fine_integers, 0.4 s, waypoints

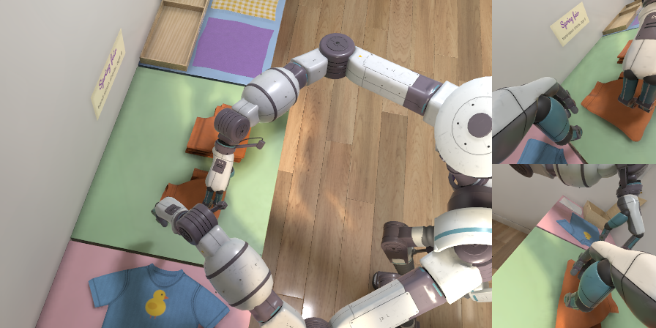R 807 52 822, 1 3 -100, 22 97 3, 44, tips 22 26 153, 30 90 155, 6 91 155. L 912 207 871, 2 -2 -100, -86 50 -3, 30, tips 21 -33 153, 30 -83 155, 6 -84 155. Base. Camera 654 874 2389, 5 -52 -85, -98 -19 6
80664,5220,82180,3504,31196,428,4403,2160,2598,15340,3011,9010,15492,563,9073,15465,91243,20732,87130,-15601,27176,-468,3018,2106,-3290,15346,2997,-8332,15465,595,-8364,15459,0,0,0

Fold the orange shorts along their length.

81194,3295,83659,7001,30568,582,3357,2165,3139,15290,2998,8527,15430,566,8775,15403,89939,20078,87004,-15454,27198,-370,3033,2113,-3248,15377,2994,-8326,15467,585,-8374,15414,21,-2,-1
